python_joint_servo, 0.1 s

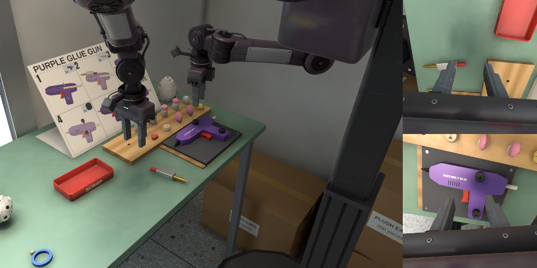R joints 7 3 -39 93 44 -100 159, 424 -54 148, -1 0 -100, 28 -96 0, 46. L joints 85 46 -124 98 -54 -8 50, 428 243 143, 0 0 -100, 100 0 0, 42. Torso joints 926. Base. Camera -154 832 705, 44 -71 -55, -82 -57 6
right.servo_j([0.129, 0.048, -0.680, 1.623, 0.766, -1.743, 2.774])
right.gripper.move(0.046)
left.servo_j([1.489, 0.806, -2.156, 1.716, -0.937, -0.142, 0.879])
left.gripper.move(0.042)
torso.move(0.926)
base.move(0.000, 0.000, 0.000)

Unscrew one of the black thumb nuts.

right.servo_j([0.128, 0.046, -0.676, 1.619, 0.765, -1.741, 2.770])
right.gripper.move(0.042)
